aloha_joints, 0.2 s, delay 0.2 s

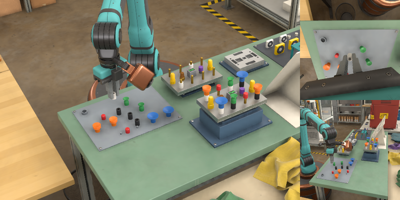R joints 13 5 97 0 77 -48, 693 -147 72, 0 0 -100, -57 82 0, 14. Camera 2078 -114 1068, -80 5 -60, 11 99 -6
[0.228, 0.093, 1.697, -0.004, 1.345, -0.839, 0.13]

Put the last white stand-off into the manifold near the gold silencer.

[0.081, -0.026, 1.789, -0.001, 1.381, -0.477, 0.08]
